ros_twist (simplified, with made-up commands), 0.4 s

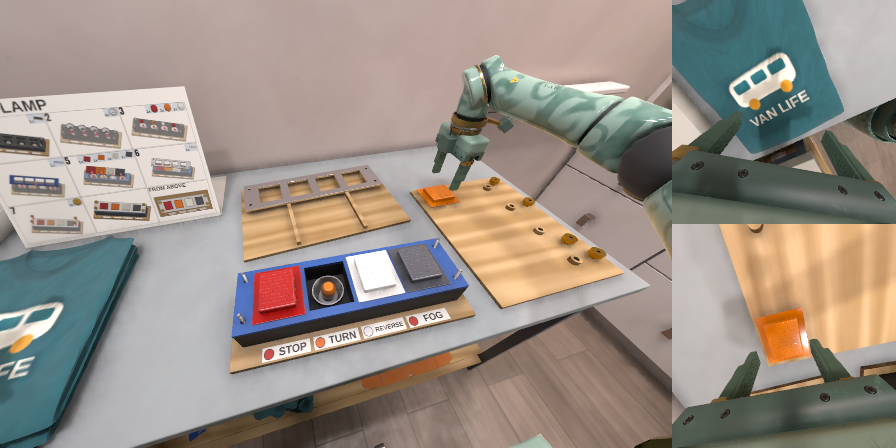R 642 -418 859, 0 0 -100, -100 0 0, 70. L 425 444 940, 0 0 -100, -66 -75 -1, 110. Base. Head -14 46. Camera 233 -20 1189, 68 -17 -72, -25 -97 0

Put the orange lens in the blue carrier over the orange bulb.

right_twist: {linear: {x: 0.002, y: 0.000, z: -0.020}, angular: {x: 0.00, y: 0.00, z: 0.00}}
right_gripper: {position: 0.070}
left_twist: {linear: {x: 0.000, y: 0.000, z: 0.000}, angular: {x: 0.00, y: 0.00, z: 0.00}}
left_gripper: {position: 0.110}
cmd_vel: {linear: {x: 0.000, y: 0.000}, angular: {z: 0.000}}
head: {pan: 0.00, tilt: 0.00}
